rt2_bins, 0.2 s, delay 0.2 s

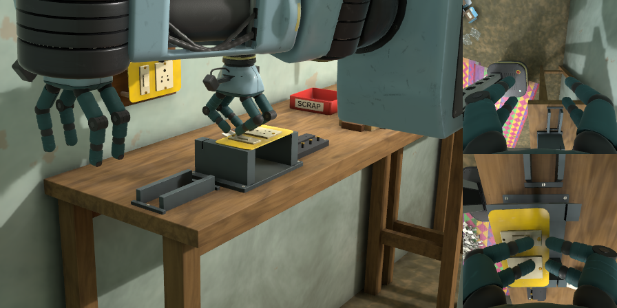R 439 -84 72, 0 0 -100, 100 0 0, 13, tips 19 -15 109, 19 15 109, -19 15 109, -19 -14 109. L 380 329 164, 0 0 -100, 100 0 0, 75, tips 19 46 131, 19 -45 131, -19 -45 131, -19 45 131. Base. Camera -311 898 434, 59 -75 -31, -79 -62 0

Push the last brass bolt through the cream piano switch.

0 128 104 135 128 128 128 224 128 128 128 128 128 128 128 128 128 128 128 128 128 128 128 128 128 128 84 128 128 128 128 128 128 128 128 128 128 128 128 128 128 128
